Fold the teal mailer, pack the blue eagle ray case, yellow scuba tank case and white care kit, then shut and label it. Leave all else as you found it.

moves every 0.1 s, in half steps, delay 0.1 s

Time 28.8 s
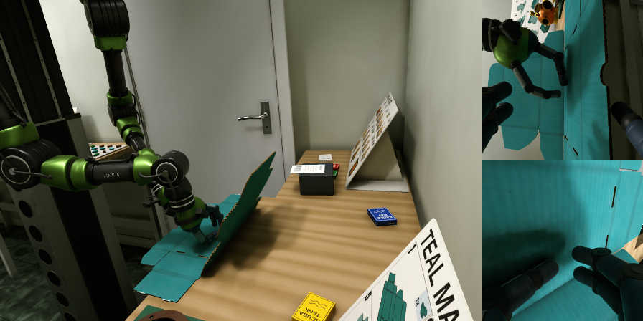C518 R469607426537577552526437574014t500487643i512518647m488518647e368540414 L443603449559514421492599512100t500559646i512442647m488442647e372532552

Rt500472506
R497518499t500471505
R497522499t500470505
Rt500469505
Rt500467505
Rt500466505
Rt500465505
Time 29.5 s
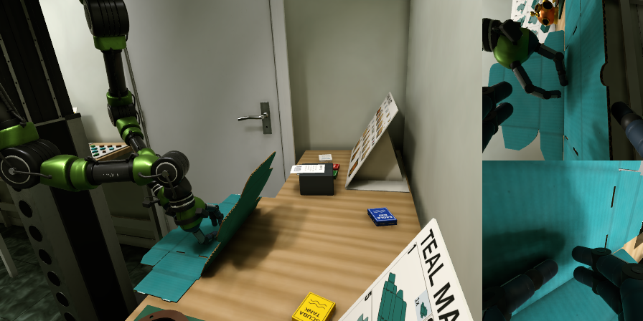C518 R470607426537576552525437574015t500486643i512518647m488518647e368540414 L443603449559514420492599512100t500559646i512442647m488442647e372531552

Rt500464505
Rt500463505
R496526497t500463505 L500480500
Rt500462505 L499454503
L504432500
L516424492
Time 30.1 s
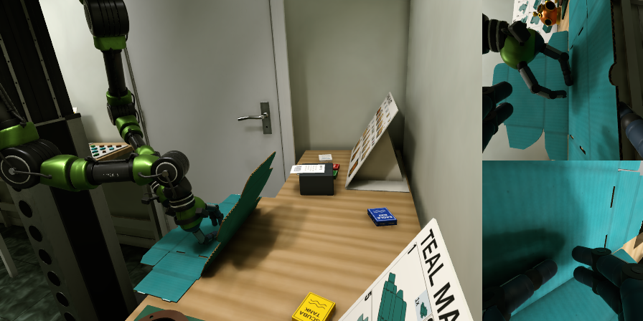C518 R470607426538576553525437573015t500486643i512518647m488518647e369540414 L442599450559514421492599512101t500560645i512442647m488442647e371531554

L535428481
L552438474t500495501
L566456467t500492502
L575472463t500491502
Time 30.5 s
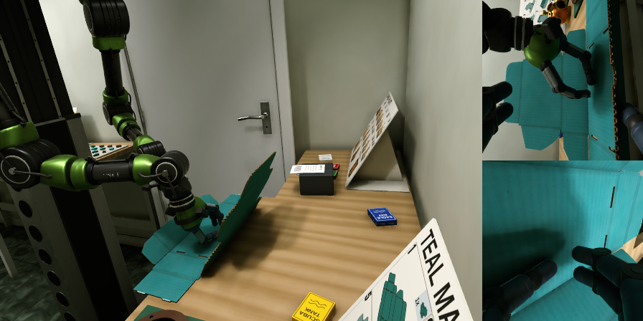C518 R470607426538576552525437574015t500486644i512518647m488518647e369540414 L448587447559515421491599512105t500564644i512442647m488442647e367530551

L578494459t500491502
L576512460t500492501
L567524465t500491501
L554530474
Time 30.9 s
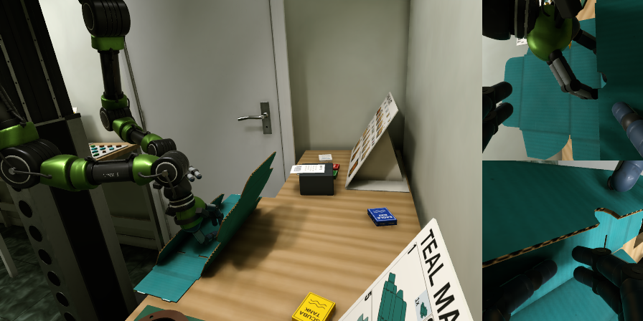C518 R470607426538576552525437574015t500486644i512518647m488518647e369540414 L459586442559515420491599512099t500558646i512442647m488442647e369534543

L534526483
Lt500502501
R493528499 Lt500507501
L513506491t500510500
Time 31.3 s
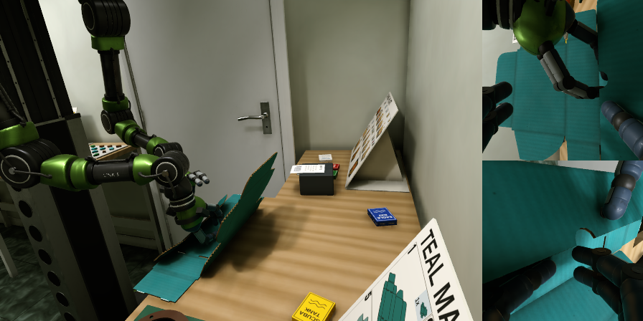C518 R470606426538576552525437574016t500485644i512518647m488518647e369540414 L462589441559516421490599512089t500548646i512442647m488442647e372536538

R493530499 L488490503t500512499
L455472518t500514499
L421478534t500514498
L402496546t500510498
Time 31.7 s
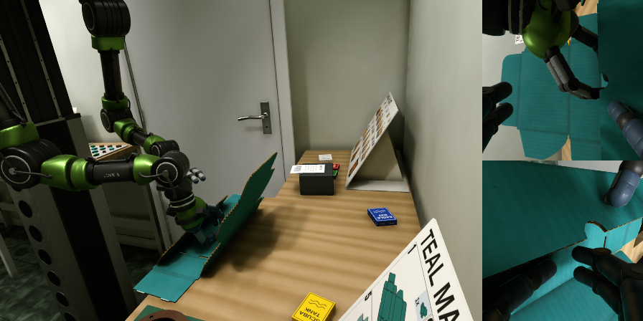C518 R470607426538576552525437574015t500486643i512518647m488518647e369540414 L458586442559515421491599512099t500558646i512442647m488442647e370535541

L421508539
Lt500498500
R493528499 Lt500495501
L501504497
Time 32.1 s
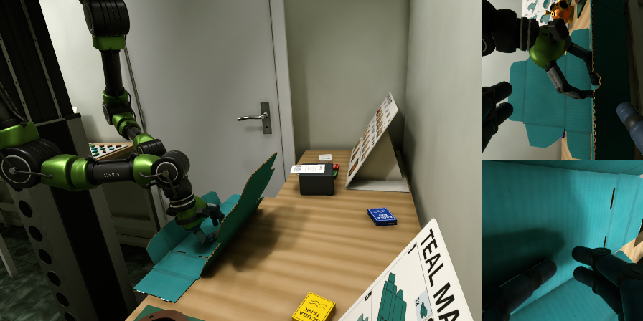C518 R470607426538576552525437574015t500486644i512518647m488518647e369540414 L446586448559514421492599512103t500562645i512442647m488442647e367529554

hold
hold
L500514504506514504500t500499500
L497526508512530505500
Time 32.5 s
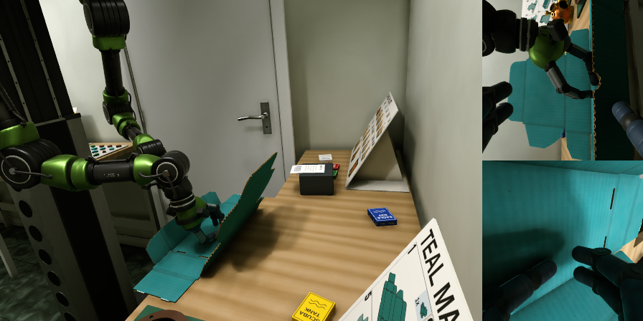C518 R470607426538576552525437574015t500486644i512518647m488518647e369540414 L446587448559514420492599512101t500560646i512442647m488442647e367529554

L495532512517540507500
L496532511516548505500
L505532515513556505500
L517532521509564505500
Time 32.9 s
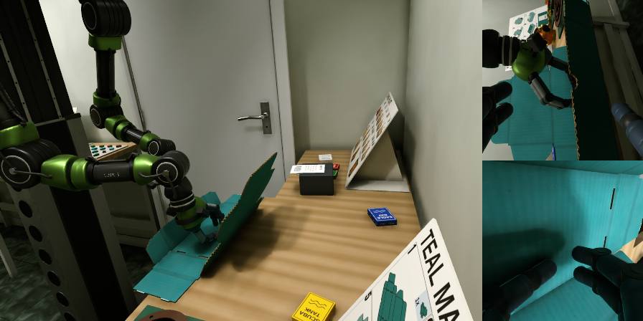C518 R470607426538576552525437574015t500485644i512518647m488518647e369540414 L445592450539524411492597523100t500559646i512442647m488442647e360530544

L529528532503572501500
L538526550497580499500
L544516576491580491500
L543504601484576486500
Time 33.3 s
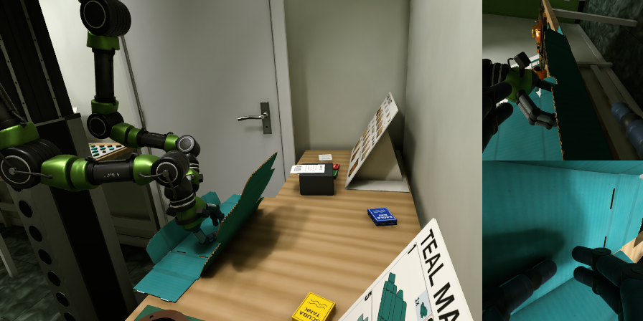C518 R470607426538576552525437574015t500486644i512518647m488518647e369540414 L448597457499525403502597525100t500559646i512442647m488442647e366537524

L538492615479566479500
L537484616477556476500
L527484587481540480500
L518492549
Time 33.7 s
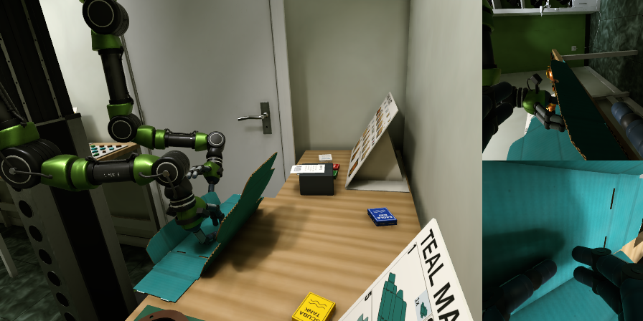C518 R470607426538576552525437574015t500486643i512518647m488518647e369540414 L454595476466515407521597508100t500559645i512442647m488442647e387541516

hold
hold
L501500497502502499500
hold
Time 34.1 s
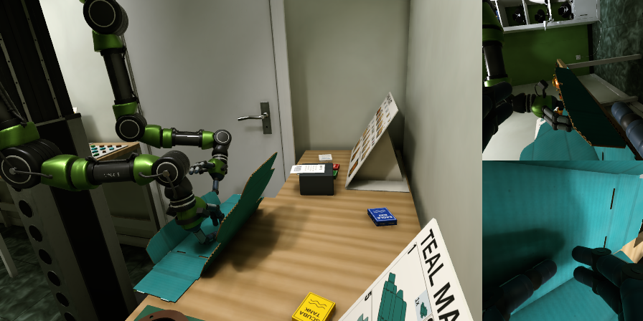C518 R470607426538576552525437574015t500486643i512518647m488518647e369540414 L455595480460514409525597504100t500559645i512442647m488442647e393542516

hold
L508498485
L519494471500502500500
L541486460500504500500
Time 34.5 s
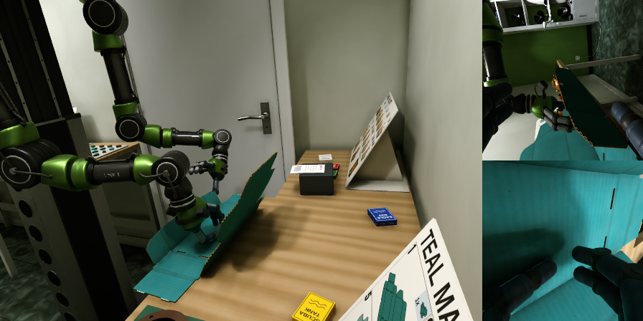C518 R470607426538576552525437574015t500486644i512518647m488518647e369540414 L455594479460514410525597504100t500559646i512442647m488442647e393542516

L559478458
L569474450
L565478437
L544488423
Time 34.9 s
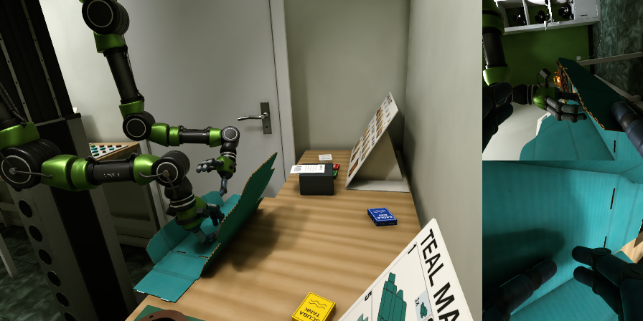C518 R470607426538576552525437574015t500486643i512518647m488518647e369540414 L465591472458514410525597503100t500559645i512442647m488442647e400542517

L523498411
L492508410
L465516419
L445520438
